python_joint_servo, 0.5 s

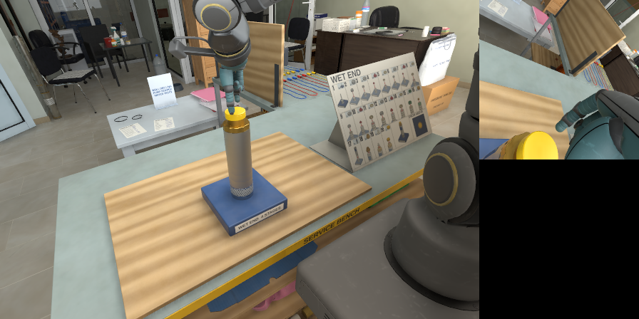R joints 37 5 72 105 -44 68 91, 445 133 1077, 1 1 -100, 76 -65 0, 31, tips 13 9 105, 12 70 105, 5 36 58. Torso joints 540. Base. Camera -7 364 1273, 74 -38 -56, -50 -86 -7
arm.servo_j([0.646, 0.087, 1.265, 1.834, -0.765, 1.190, 1.583])
arm.gripper.move(0.031)
arm.move_thumb(0.013, 0.009, 0.105)
arm.move_index(0.012, 0.070, 0.105)
arm.move_middle(0.005, 0.036, 0.058)
torso.move(0.540)
base.move(0.000, 0.000, 0.000)

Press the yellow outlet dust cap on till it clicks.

arm.servo_j([0.621, 0.126, 1.263, 1.810, -0.797, 1.235, 1.586])
arm.gripper.move(0.023)
arm.move_thumb(0.013, 0.017, 0.105)
arm.move_index(0.012, 0.061, 0.105)
arm.move_middle(0.005, 0.036, 0.062)
